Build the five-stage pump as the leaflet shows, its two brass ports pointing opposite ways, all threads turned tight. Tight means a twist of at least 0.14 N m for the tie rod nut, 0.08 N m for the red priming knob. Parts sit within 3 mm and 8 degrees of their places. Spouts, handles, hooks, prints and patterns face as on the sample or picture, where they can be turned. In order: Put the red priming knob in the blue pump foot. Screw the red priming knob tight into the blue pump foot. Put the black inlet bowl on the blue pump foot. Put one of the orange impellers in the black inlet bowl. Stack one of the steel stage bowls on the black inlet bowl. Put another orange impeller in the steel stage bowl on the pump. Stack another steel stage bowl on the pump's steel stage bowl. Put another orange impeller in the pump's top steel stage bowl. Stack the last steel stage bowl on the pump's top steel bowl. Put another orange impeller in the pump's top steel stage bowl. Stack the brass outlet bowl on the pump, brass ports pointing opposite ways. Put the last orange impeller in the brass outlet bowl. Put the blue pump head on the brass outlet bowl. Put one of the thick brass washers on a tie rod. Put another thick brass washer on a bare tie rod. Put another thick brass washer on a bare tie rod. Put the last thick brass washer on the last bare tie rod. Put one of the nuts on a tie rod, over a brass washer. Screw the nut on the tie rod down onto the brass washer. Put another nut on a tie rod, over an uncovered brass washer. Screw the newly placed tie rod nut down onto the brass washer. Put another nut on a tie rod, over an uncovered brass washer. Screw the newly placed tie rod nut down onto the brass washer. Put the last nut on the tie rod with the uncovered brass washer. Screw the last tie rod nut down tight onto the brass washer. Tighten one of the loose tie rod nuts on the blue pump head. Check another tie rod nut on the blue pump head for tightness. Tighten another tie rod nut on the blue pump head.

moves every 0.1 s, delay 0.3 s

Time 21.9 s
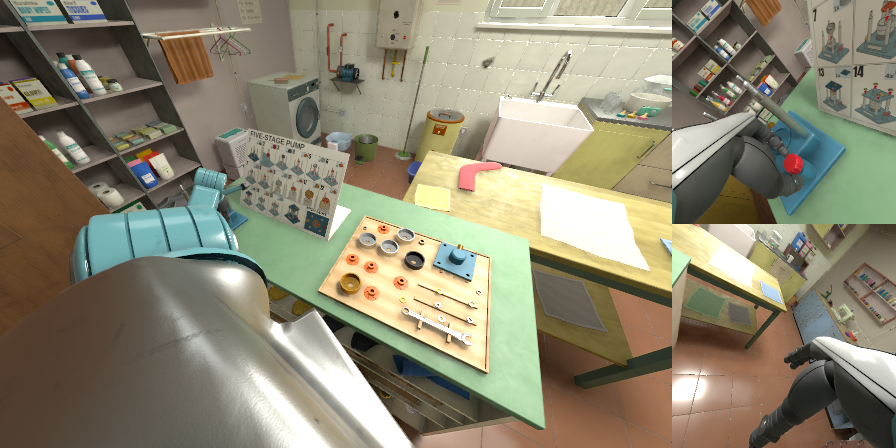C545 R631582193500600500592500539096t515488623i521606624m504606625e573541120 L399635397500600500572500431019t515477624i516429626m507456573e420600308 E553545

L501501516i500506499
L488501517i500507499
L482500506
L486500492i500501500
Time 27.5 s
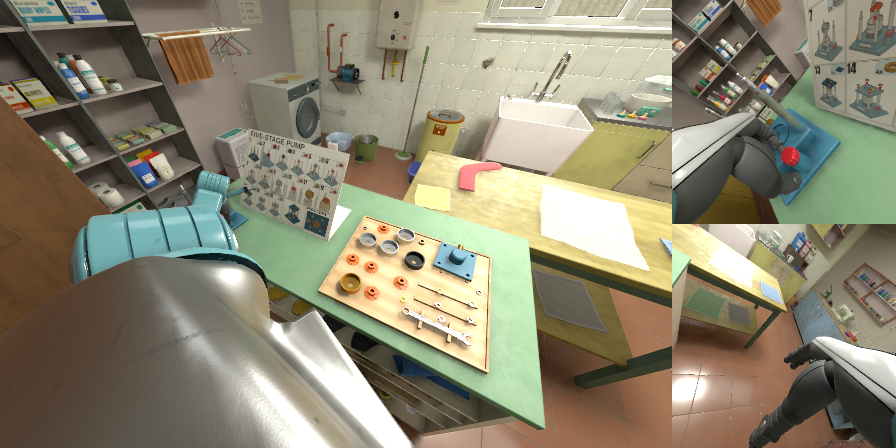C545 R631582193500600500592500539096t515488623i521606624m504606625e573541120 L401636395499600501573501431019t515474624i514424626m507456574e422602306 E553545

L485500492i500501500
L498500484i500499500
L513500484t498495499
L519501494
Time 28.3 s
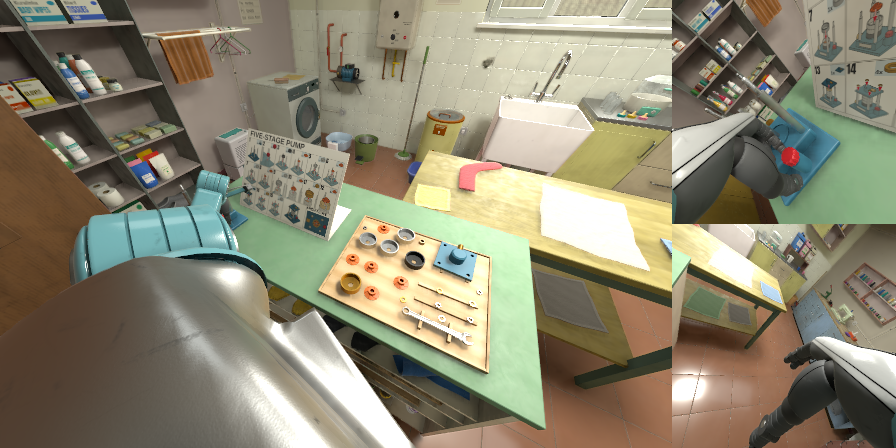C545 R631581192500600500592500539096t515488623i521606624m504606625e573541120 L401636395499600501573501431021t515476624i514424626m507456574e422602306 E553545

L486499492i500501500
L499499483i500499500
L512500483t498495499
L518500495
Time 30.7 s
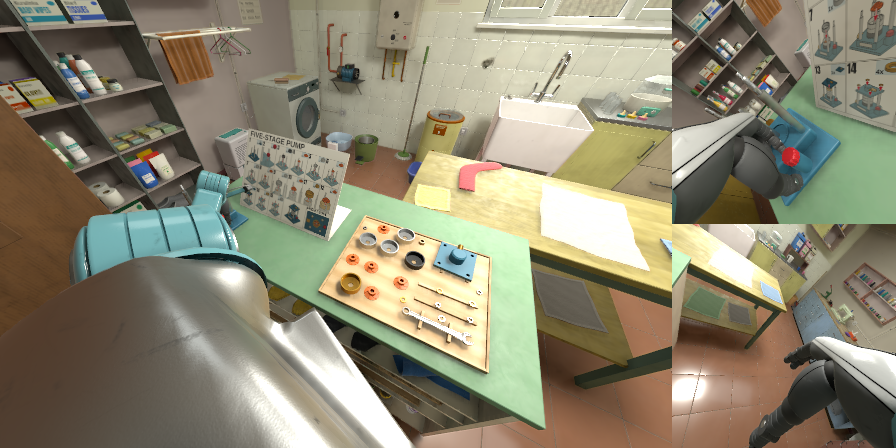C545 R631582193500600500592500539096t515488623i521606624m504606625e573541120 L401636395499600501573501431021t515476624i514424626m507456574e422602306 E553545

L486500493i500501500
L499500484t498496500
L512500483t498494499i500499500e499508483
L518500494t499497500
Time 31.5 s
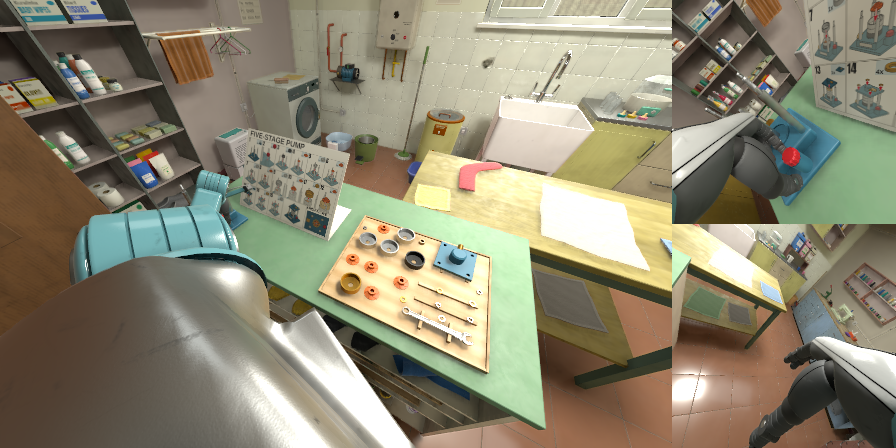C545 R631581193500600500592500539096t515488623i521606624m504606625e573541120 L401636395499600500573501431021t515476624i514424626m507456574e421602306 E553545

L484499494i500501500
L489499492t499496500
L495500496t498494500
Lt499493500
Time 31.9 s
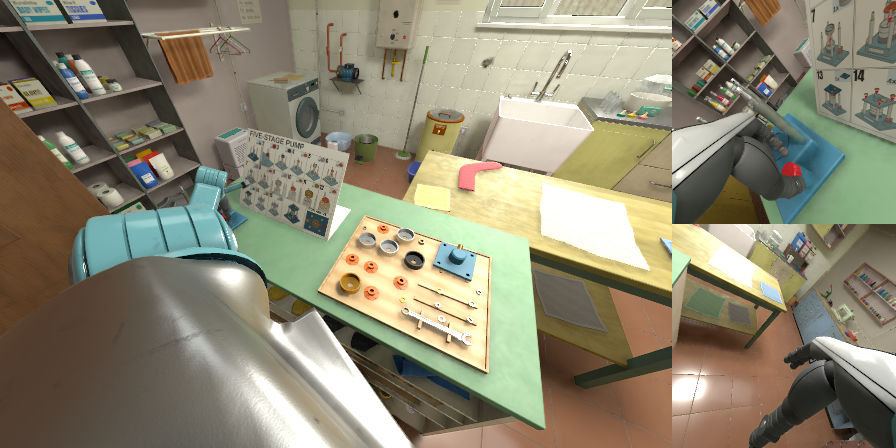C545 R631581192500600500592500539096t515488623i521606624m504606625e573541120 L397636399500600500572500431024t517482625i515430626m507456574e421599310 E553545

Lt499494499
L501500499t500494499
L509500492
L517500488t501495499
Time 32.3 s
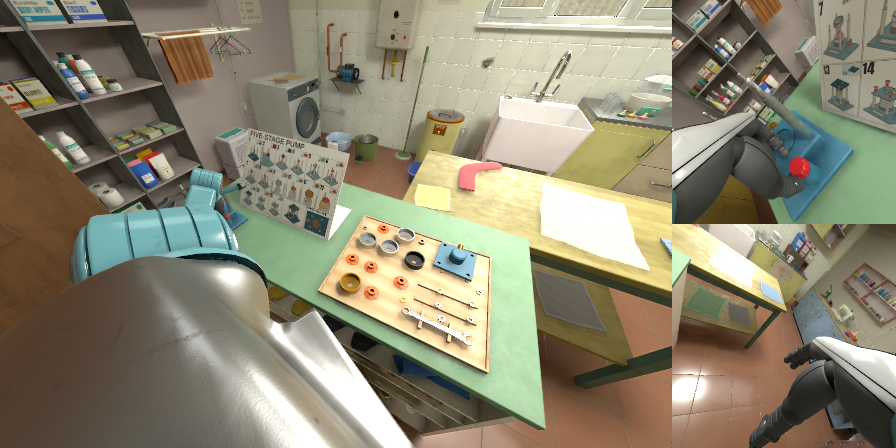C545 R631581192500600500592500539096t515488623i521606624m504606625e573541120 L396636398500600500572500431021t514480625i515430625m507456574e420599308 E553545

L519500495t501499500
L514500507t501502500
L501501516
L488501517t500503500i501507499
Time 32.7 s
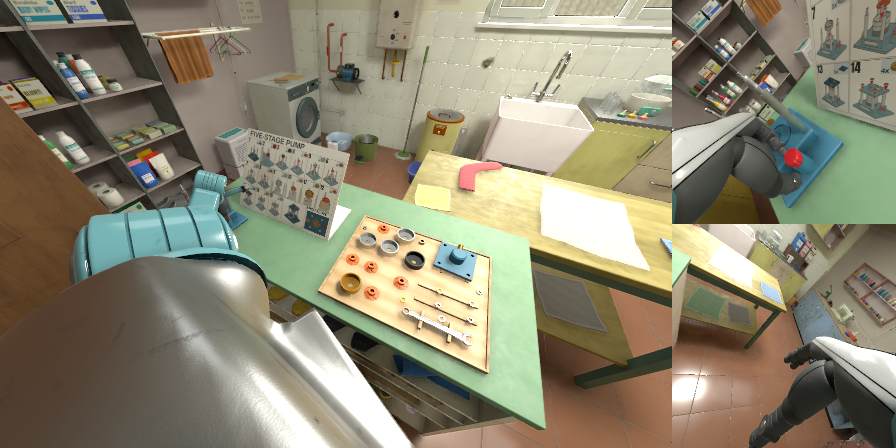C545 R631581192500600500592500539096t515488623i521606624m504606625e573541120 L400636395499600500573501431017t515474624i515427626m507456574e421601306 E553545

L482499506
L486499493i500501500
L499500484t498496500i500499500
L512500483
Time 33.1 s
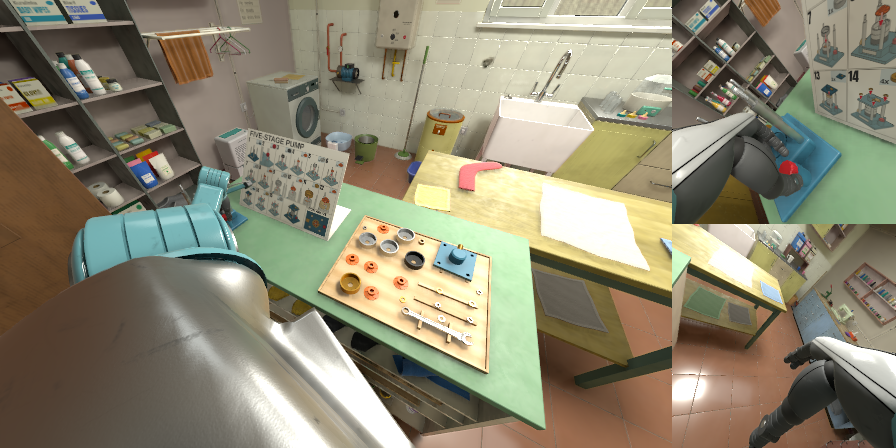C545 R631581192500600500592500539096t515488623i521606624m504606625e573541119 L399636400500600500573500431021t516479624i515430625m507456574e422600310 E553545

L518500494
L515500508e503498507
L502501517i501504500
L487501517i501507500
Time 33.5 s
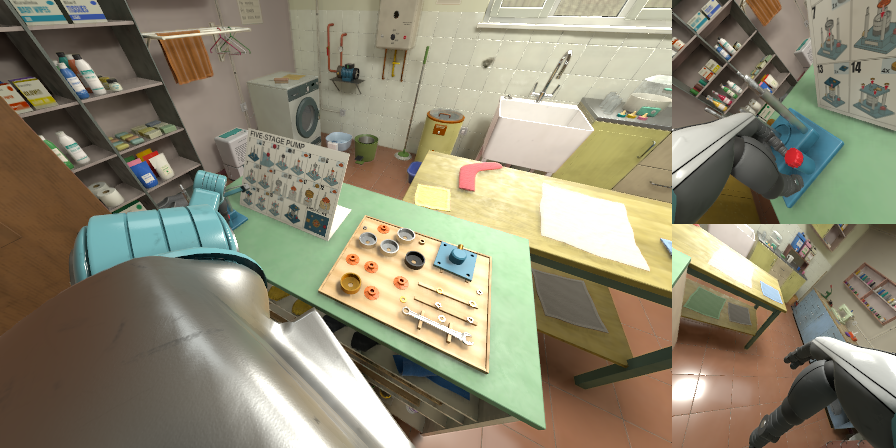C545 R631581192500600500592500539096t515488623i521606624m504606625e573541120 L400636395499600500573501431020t515477624i515427625m507456574e422602306 E553545

L481500505t500501500
L486499492i500501500
L499500484t499496499
L512500483t498494499
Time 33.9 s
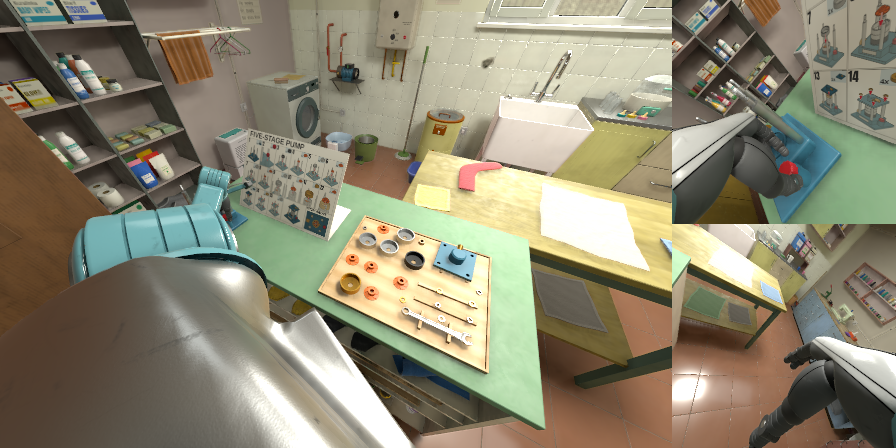C545 R631582192500600500592500539096t515488623i521606624m504606625e573541119 L399636400500600500573500431021t515479625i515429626m507456574e422600310 E553545

L518500494t500498500
L514500508
L502500517
L488500517i501506499
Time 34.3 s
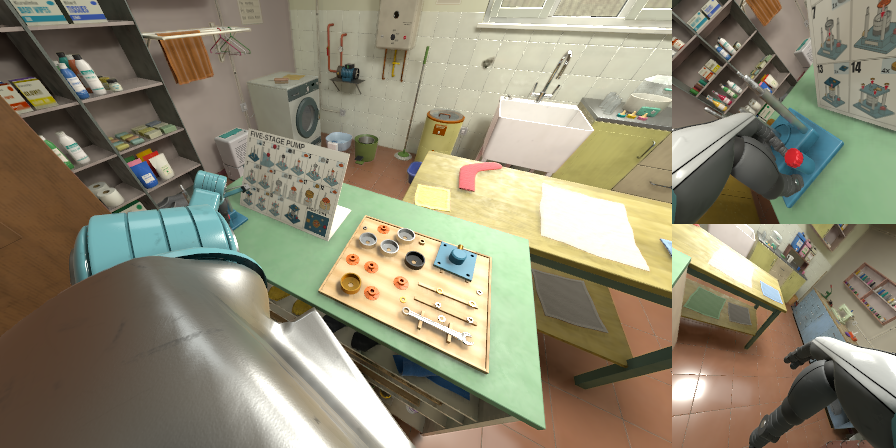C545 R631582192500600500592500539096t515488623i521606624m504606625e573541120 L400636395500600500573501431020t515477624i515427626m507456574e421601306 E553545

L482499505
L486500492i500501500
L499500484t498496499
L512500484t497495499i500499500
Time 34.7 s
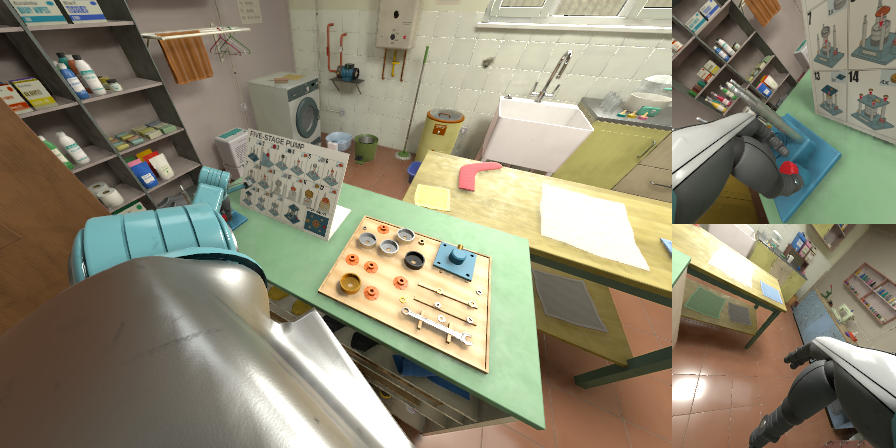C545 R631582192500600500592500539096t515488623i521606624m504606625e573541119 L399636400500600500573500431021t516479625i515429625m507456574e422600310 E553545

L518501494
L515500507t500499500
L502500516t501500500i500504500
L488501517i501507499
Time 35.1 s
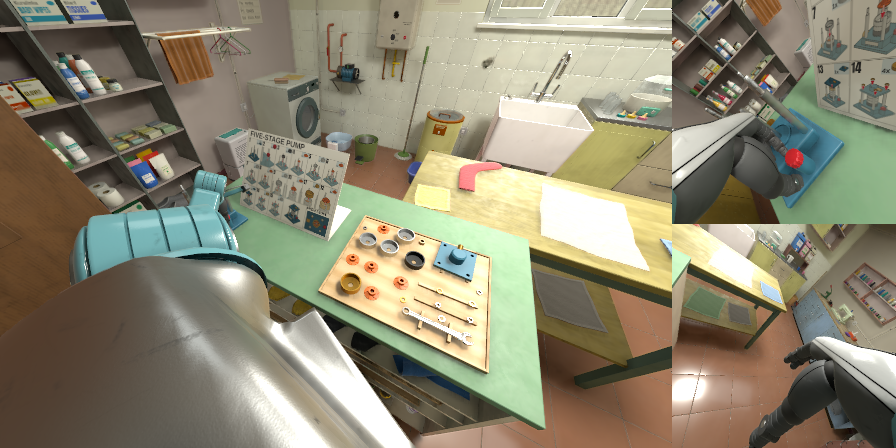C545 R631582193500600500592500539096t515488623i521606624m504606625e573541120 L400636395499600500573501431020t515477624i515428626m507456574e422602306 E553545

L481500506
L485500492i500501500e491497493
L499500484e494504484
L513500484t497495499
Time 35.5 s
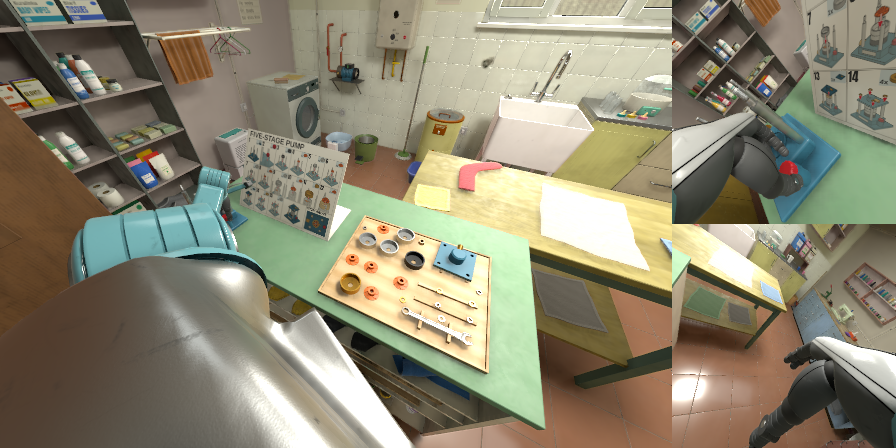C545 R631582192500600500592500539096t515488623i521606624m504606625e573541119 L399636400500600500572500431021t516479625i515429625m507456574e423600310 E553545

L519500494
L514500507t499499500
L501500516
L488500517t500501500i501507499
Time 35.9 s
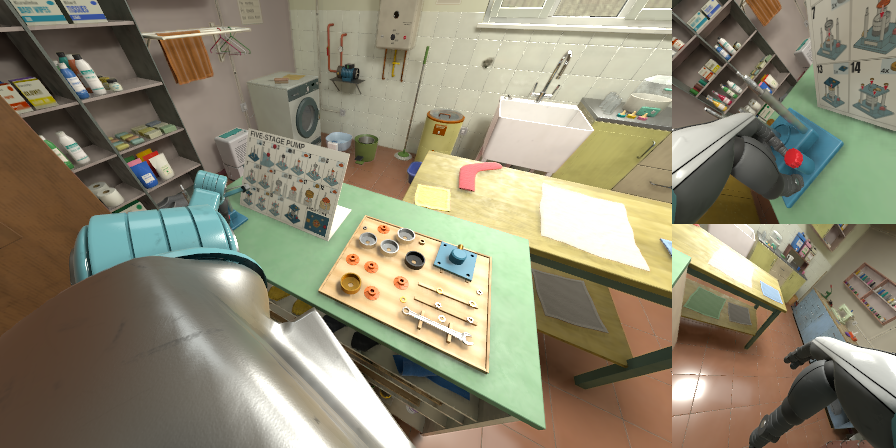C545 R631582192500600500592500539096t515488623i521606624m504606625e573541120 L400636395499600500573501431020t515477624i515427626m507456574e421601306 E553545

L482499506
L486500494i500501500
L497500490t499496500i500499500
L508500493t498494500i500499500
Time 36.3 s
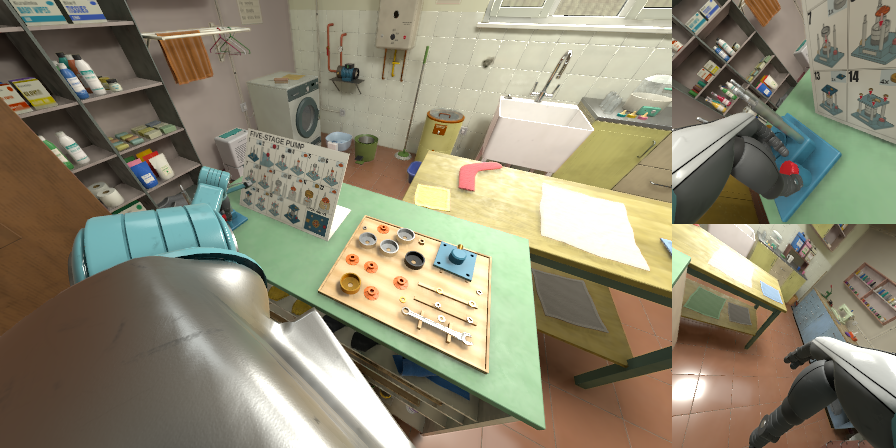C545 R631582192500600500592500539096t515488623i521606624m504606625e573541119 L399636400500600500573500431021t515479624i515430625m507456574e422600310 E553545

L511500498
L506501499t500499500
hold
Lt500501500
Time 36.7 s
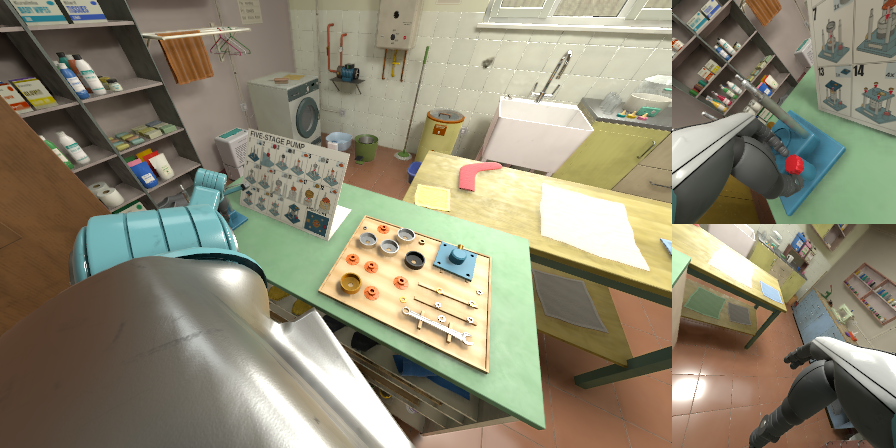C545 R631582192500600500592500539096t515488623i521606624m504606625e573541120 L399636397500600500572500431019t515477624i515429625m507456574e421600308 E553545

hold
hold
L499500501500494500500
L499501501500488500500
L500501501500486500500
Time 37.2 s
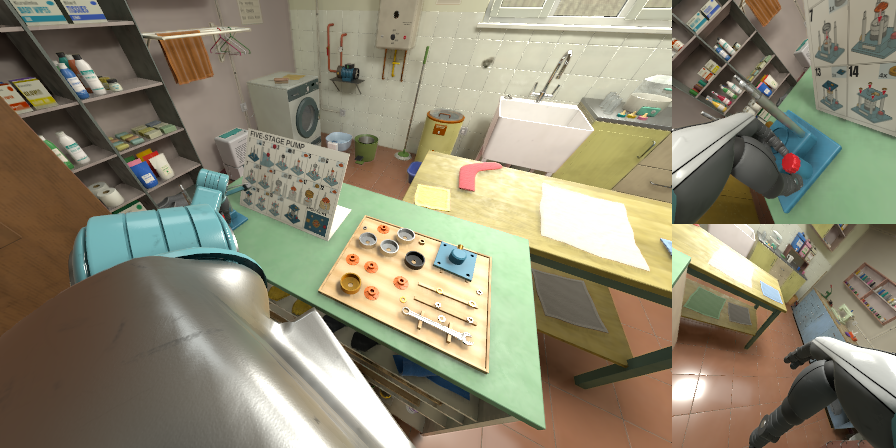C545 R631582192500600500592500539096t515488623i521606624m504606625e573541120 L400636397500600500572500431019t515477624i515429625m507456574e422601308 E553545

L500501501500486500500
L500500500500486500500
L500499500500486500500
L500499500500491500500
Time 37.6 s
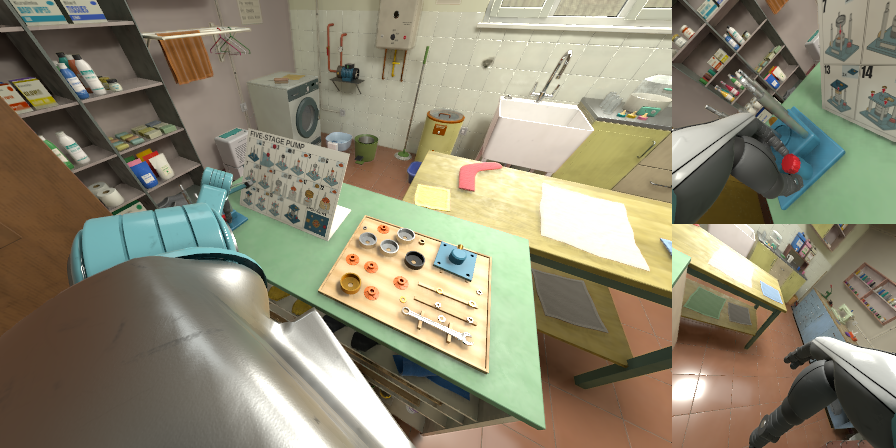C545 R631582192500600500592500539096t515488623i521606624m504606625e573541120 L400636397500600500581500441019t515477625i515429625m507456574e424601310 E553545

hold
hold
hold
Lt500494500i500505500
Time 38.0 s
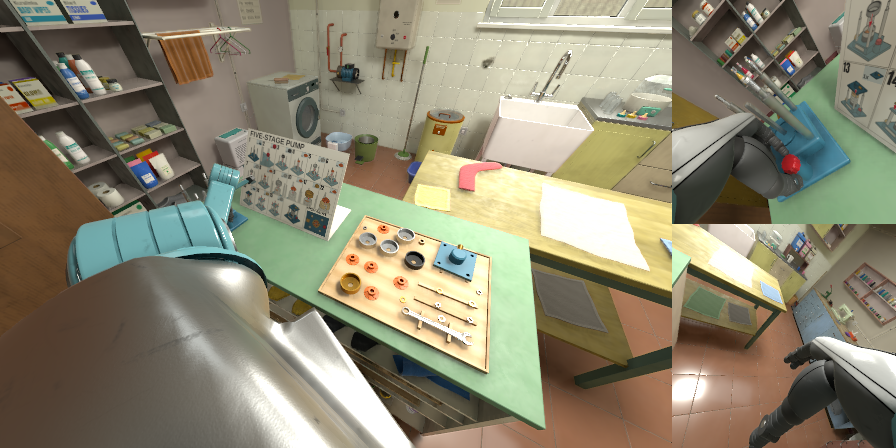C545 R631582192500600500592500539096t515488623i521606624m504606625e573541119 L400636397500600501590500457019t515477625i515429625m507456574e428601314 E553545

hold
hold
Lt500495500i500505500
Lt500500499i500501500
Lt501491498i501509498m500500499
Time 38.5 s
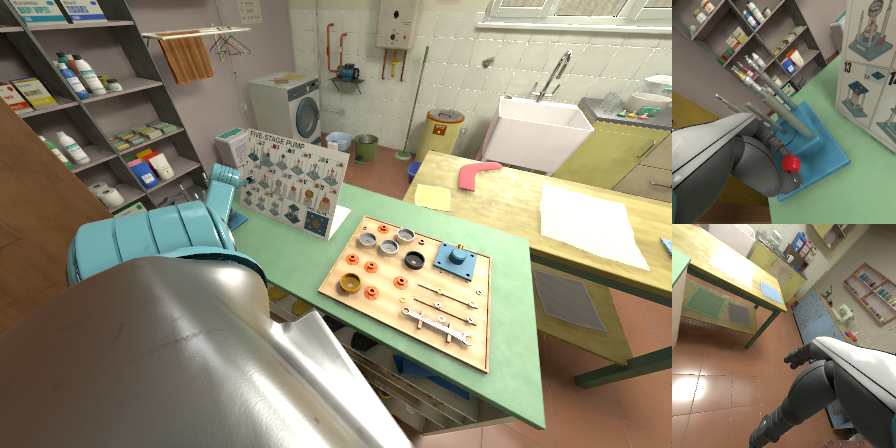C545 R631582192500600500592500539096t515488623i521606624m504606625e573541120 L400636397500600500590500457014t515473625i515432625m507456574e428601314 E553545

Lt502483495i503517495m500500497
Lt503477492i504523492
Lt502478492m500500497
Lt502476492i503524491m500500497
L500500501t502476491i503525490m500500497
Lt503475491m500500497
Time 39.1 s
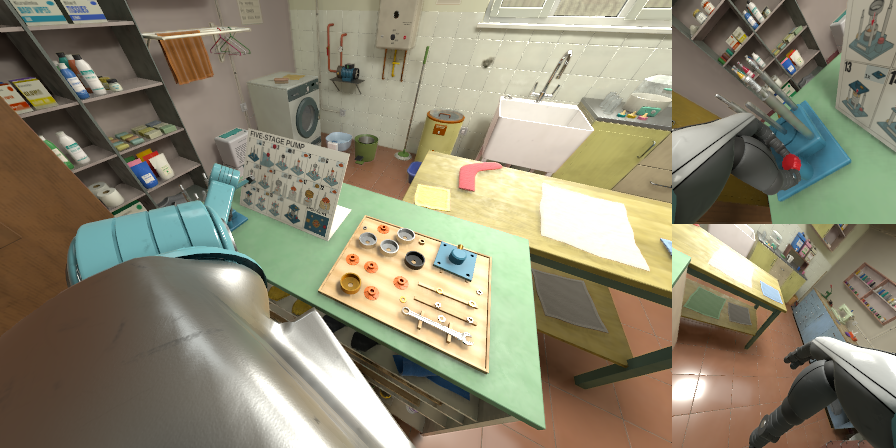C545 R631582193500600500592500539096t515488623i521606624m504606625e573541120 L400636397500600500590500457009t515470624i516435625m507456572e428601314 E553545

Lm500500497
L500500500500503500500m500500497
L500500500499508500500
L500500500500511500500m500500497
L500500501500513500500
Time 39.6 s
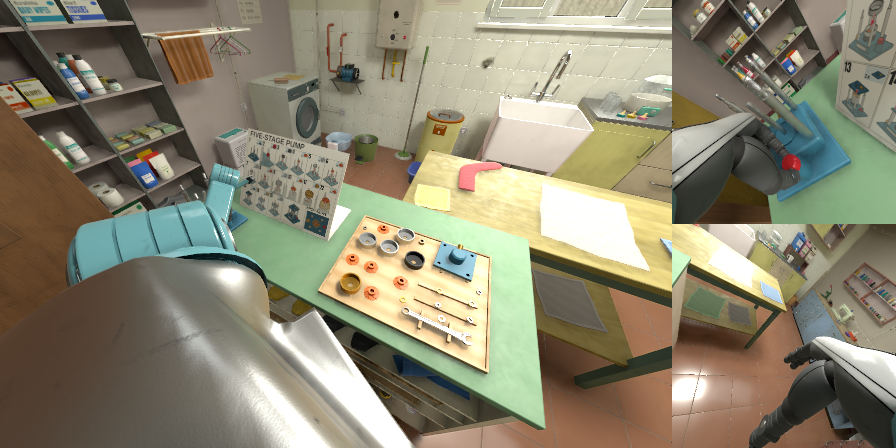C545 R631582192500600500592500539096t515488623i521606624m504606625e573541120 L400636397500600500590500457009t515470624i515435625m507456567e428601314 E553545

L500500501500513500500
L500500501500513500500t501475490m500499498
L500500501500513500500e489497491
L501500500500513500500
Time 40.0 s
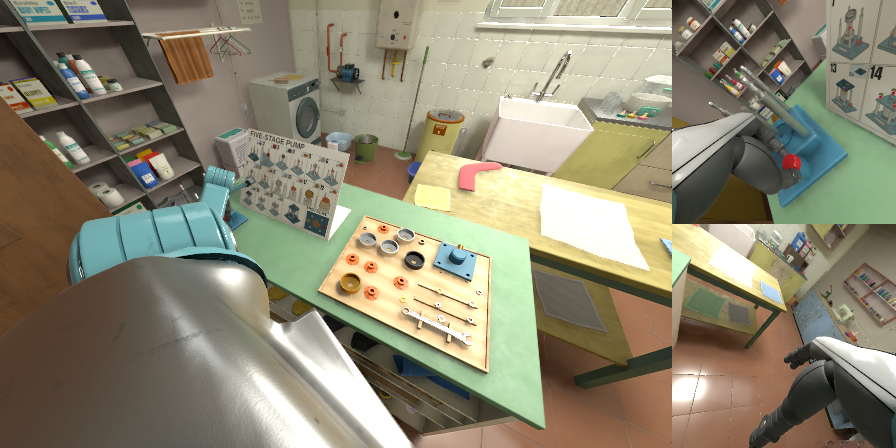C545 R631582193500600500592500539096t515488623i521606624m504606625e573541120 L399636397500600500582500443009t516470624i515435625m507456564e425601311 E553545

L500500500500513500500
L500500501500513499500
L501500501500512499500
L501500501500512500500
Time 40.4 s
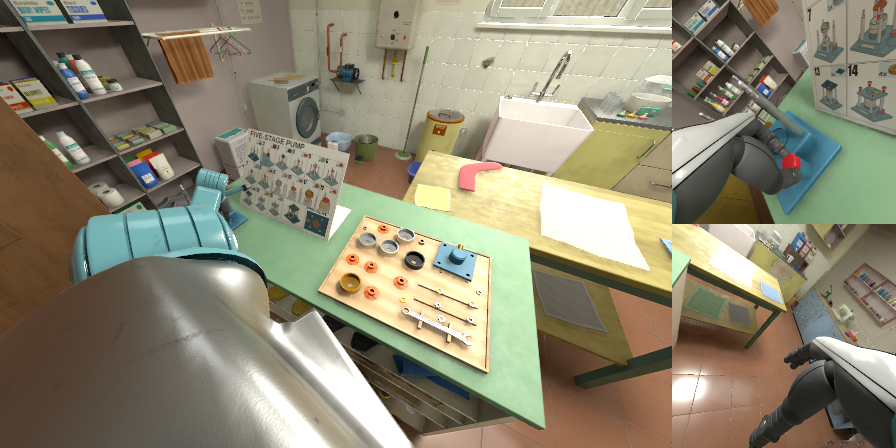C545 R631582193500600500592500539096t515488623i521606624m504606625e573541120 L400636397499600500570500428009t517469624i515435625m507455562e421600308 E553545

L501500500501510500500t499476491i505525490
hold
L501500501500502500500
hold
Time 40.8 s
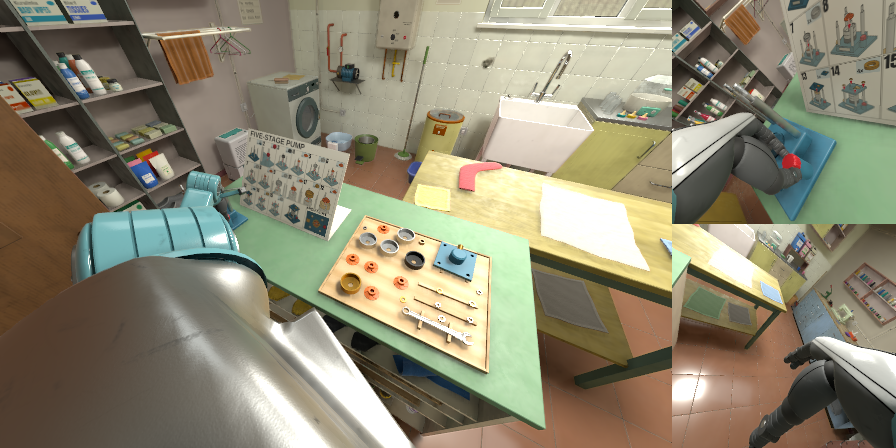C545 R631582193500600500592500539096t515488623i521606624m504606625e573541120 L399636397500600500556500417009t518469624i515435625m507455562e418599305 E553545

hold
hold
L500500500500500500500
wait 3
L500500500500500500500
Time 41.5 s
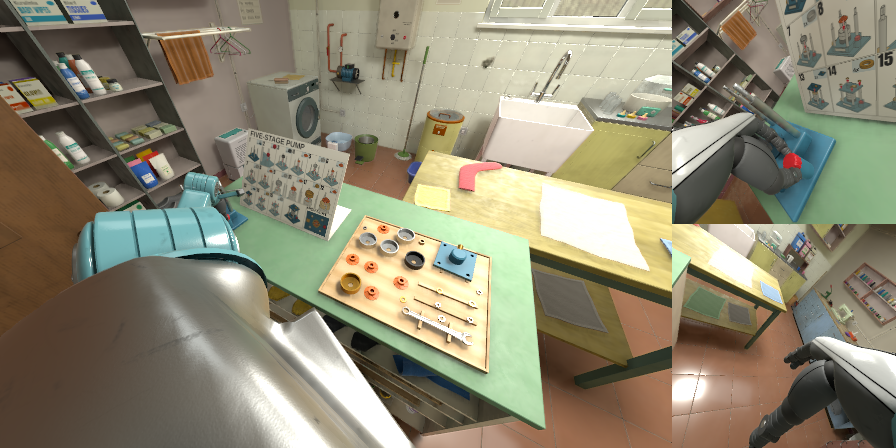C545 R631582193500600500592500539096t515488623i521606624m504606625e573541120 L399636397499600500554500416009t518469624i520435626m507455562e417599304 E553545

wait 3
Lt499483494i499519493
Lt499495499i499505499
Lt500501500i501499500
Lt500501500i502499500
Lt500501500i501498500
Lt500502500i501498500
Lt500503500i501497500
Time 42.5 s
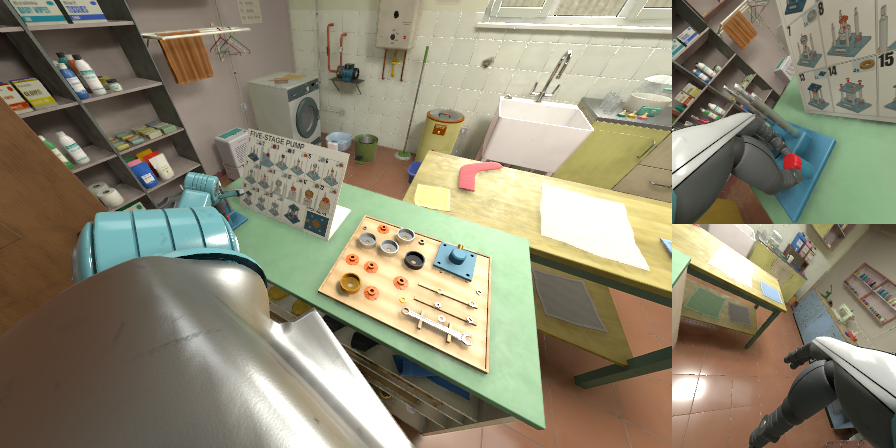C545 R631582192500600500592500539096t515488623i521606624m504606625e573541120 L399636397499600500555500416012t518471624i519433626m507455562e417599304 E553545

Lt500503500
Lt499504500i499499500m500501503
Lt498503500i496500500m500502507
Li496500500m499501509
Lt498501500i497499500m499501507
Li498499500m500500505
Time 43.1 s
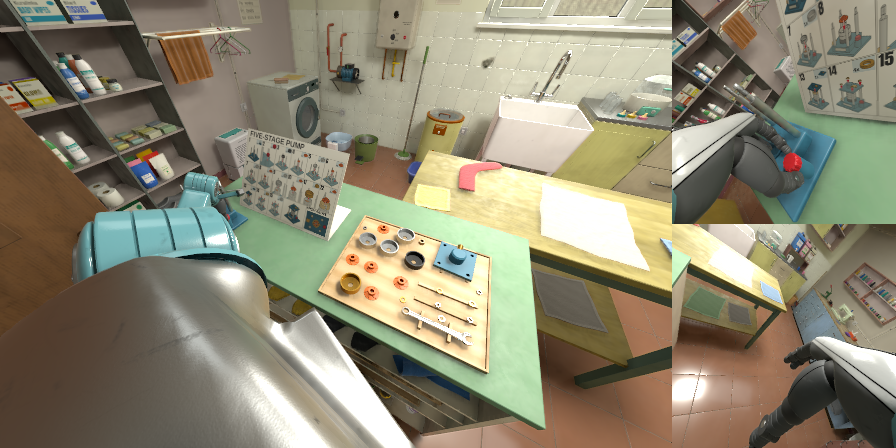C545 R631582192500600500592500539096t515488623i521606624m504606625e573541120 L399636397499600500554500416017t518475624i520430626m507456564e417599304 E553545

Lm500500503
hold
L500498500
L502490501500501499500
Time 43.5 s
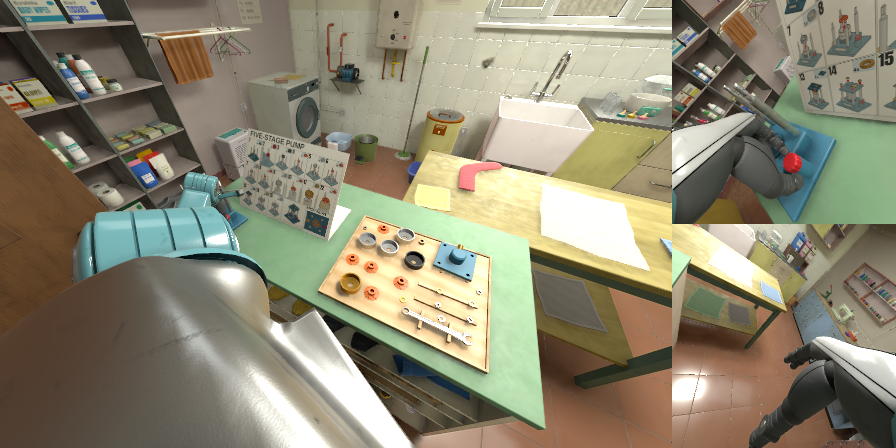C545 R631582192500600500592500539096t515488623i521606624m504606625e573541120 L399636397499600500554500416018t516477624i516429626m506457573e417599304 E553545

L506482499
L518478493
L529479487
L535481484
L534483484
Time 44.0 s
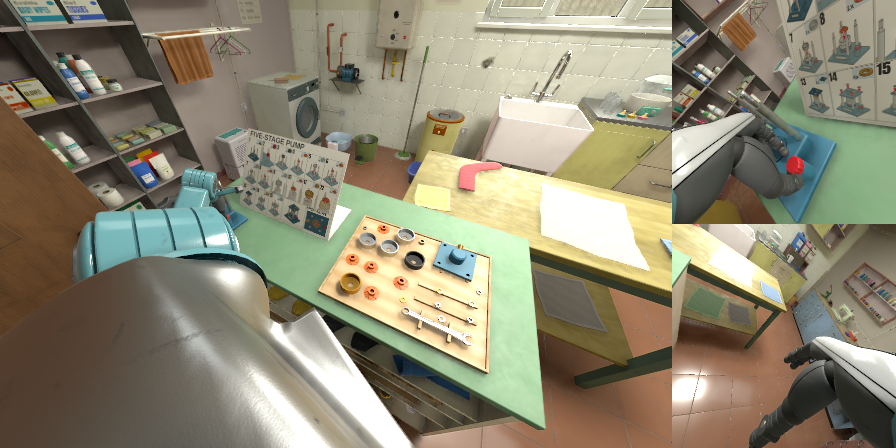C545 R631582192500600500592500539096t515488623i521606624m504606625e573541120 L400632397500600500554500416019t516477624i515429626m506457574e417598305 E553545

L527487487
L519491492
L509496496
hold
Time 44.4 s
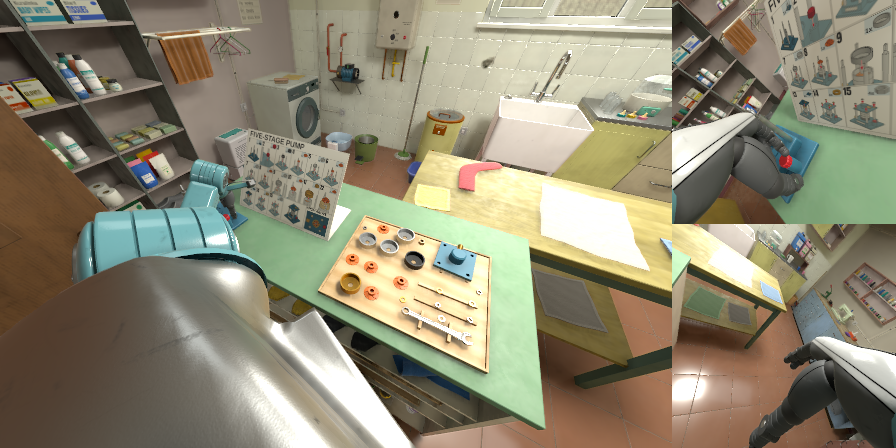C545 R631582192500600500592500539096t515488623i521606624m504606625e573541120 L413624391500600500554500416019t516477624i515429626m506457574e419601302 E553545

hold
hold
Lt500502500i500498500m500500502
Lt499510502i501488502m499499514
Lt499522501i502477501m498486535
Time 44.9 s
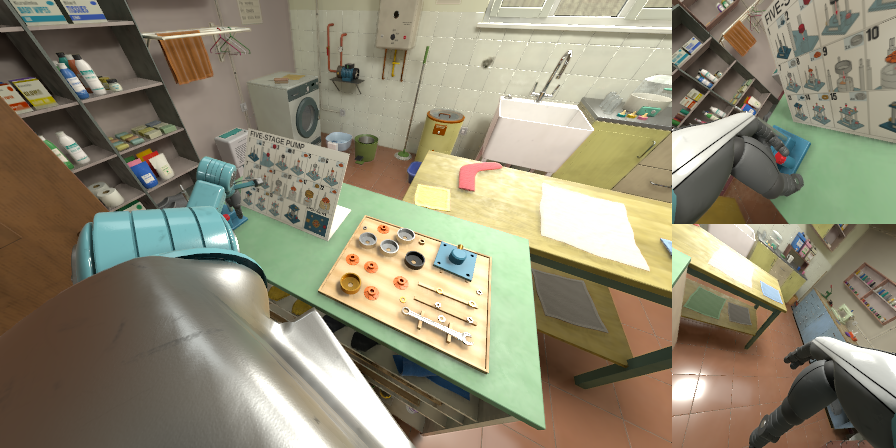C545 R631582193500600500592500539096t515488623i521606624m504606625e573541120 L418622388500600500554500416019t516477624i515429626m506457574e420602301 E553545

Lt500530499i505473499m498455547
Lt500527497i505478497m499444537
Li506486497m502454519
Lm503472503
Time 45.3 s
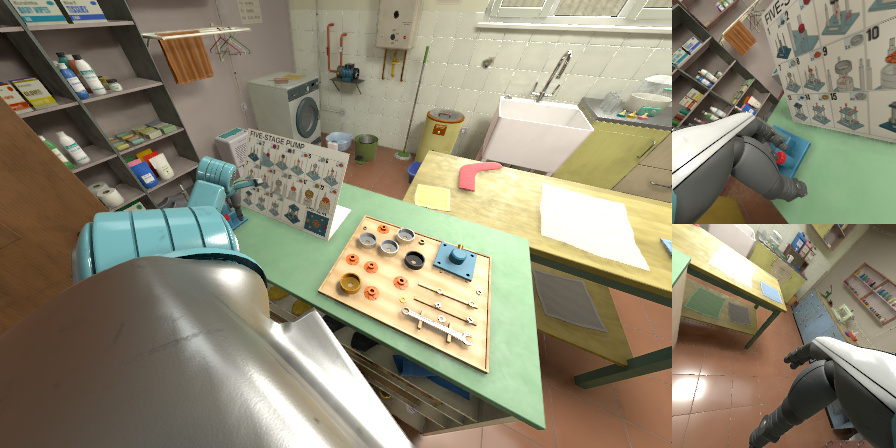C545 R631582192500600500592500539096t515488623i521606624m504606625e573541120 L418622388500600500554500416043t515490626i517413628m505453598e420602301 E553545

hold
Lt501500500i501502501m501498499
L508500499t500494501i501509501m500507499
L520501496t500489502i500514501m500511500
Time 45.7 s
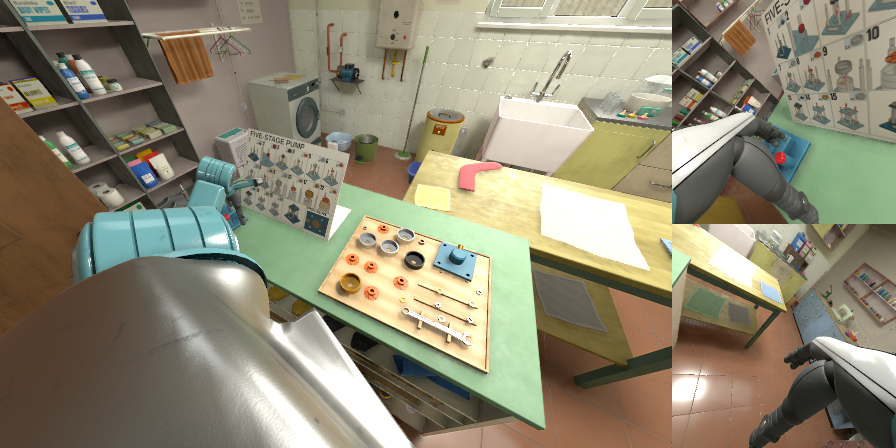C545 R631582192500600500592500539096t515488623i521606624m504606625e573541120 L418622389500600500554500416096t515512623i523395624m506398626e420602301 E553545

L533502493t500484501i500512500m500512500
L541503491500501500500t500489501m500506501
L548503490t500492501i500500501m500503500e513507503
L552503489t500501500i500502500m500502500e515507505
